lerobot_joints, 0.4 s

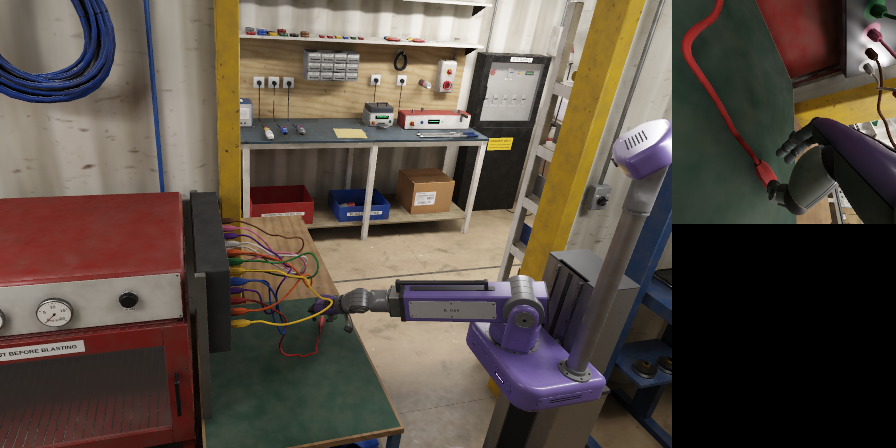R joints 30 76 16 -39 -32 10, 554 -378 43, -11 -52 -85, 91 -39 13, 32, tips 15 24 122, 23 71 123, 6 71 123, -8 31 78, -19 32 70. Torso joints 703. Base. Camera 976 1013 1157, -27 -85 -45, -96 27 8
{"j1.pos": 30.0, "j2.pos": 76.5, "j3.pos": 16.1, "j4.pos": -38.9, "j5.pos": -32.0, "j6.pos": 9.5, "grip.pos": 34, "thumb_x.pos": 14.8, "thumb_y.pos": 24.3, "thumb_z.pos": 122.1, "index_x.pos": 23.5, "index_y.pos": 70.9, "index_z.pos": 122.9, "middle_x.pos": 6.1, "middle_y.pos": 70.7, "middle_z.pos": 122.8, "ring_x.pos": -8.3, "ring_y.pos": 31.1, "ring_z.pos": 78.0, "little_x.pos": -18.5, "little_y.pos": 32.2, "little_z.pos": 70.5, "t1.pos": 703.0, "forward.pos": 0.0, "left.pos": 0.0, "turn_left.pos": 0.0}

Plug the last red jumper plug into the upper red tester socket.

{"j1.pos": 30.8, "j2.pos": 73.9, "j3.pos": 22.8, "j4.pos": -40.3, "j5.pos": -29.5, "j6.pos": 11.4, "grip.pos": 34, "thumb_x.pos": 14.8, "thumb_y.pos": 24.1, "thumb_z.pos": 121.5, "index_x.pos": 23.4, "index_y.pos": 70.9, "index_z.pos": 122.4, "middle_x.pos": 6.1, "middle_y.pos": 70.8, "middle_z.pos": 122.7, "ring_x.pos": -8.1, "ring_y.pos": 31.2, "ring_z.pos": 78.1, "little_x.pos": -17.8, "little_y.pos": 32.9, "little_z.pos": 70.8, "t1.pos": 703.1, "forward.pos": 0.0, "left.pos": 0.0, "turn_left.pos": 0.0}
